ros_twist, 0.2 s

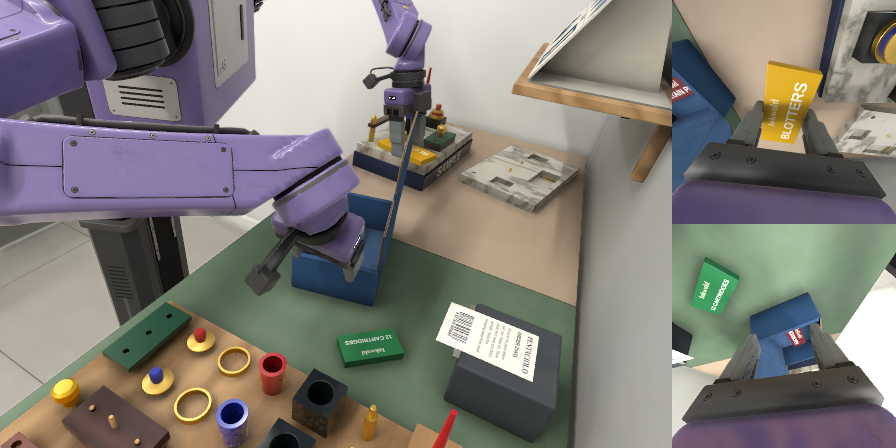R 334 -301 115, 8 52 -85, -93 34 12, 71. L 470 80 127, 16 -14 -98, 68 73 0, 54. Base. Camera 354 -729 466, -2 82 -57, 99 8 8

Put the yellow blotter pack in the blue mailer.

right_twist: {linear: {x: 0.048, y: -0.092, z: -0.043}, angular: {x: -0.43, y: 0.13, z: -1.24}}
right_gripper: {position: 0.073}
left_twist: {linear: {x: -0.253, y: -0.013, z: 0.037}, angular: {x: -0.01, y: 0.00, z: -0.77}}
left_gripper: {position: 0.052}
cmd_vel: {linear: {x: 0.000, y: 0.000}, angular: {z: 0.00}}
